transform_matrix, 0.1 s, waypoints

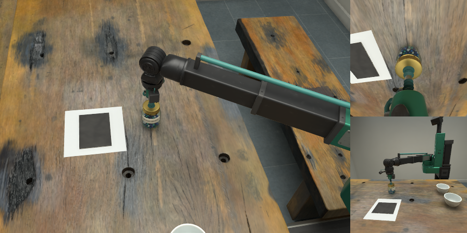R 485 752 92, 0 0 -100, 6 -100 -1, 0. Camera -321 886 977, 64 -17 -75, -18 -98 7
matrix: 0.998 0.060 -0.003 0.485 0.060 -0.998 0.005 0.752 -0.003 -0.005 -1.000 0.092; gripper: 0.000

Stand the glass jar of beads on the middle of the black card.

matrix: 0.998 0.060 0.000 0.486 0.060 -0.998 0.011 0.752 0.001 -0.011 -1.000 0.115
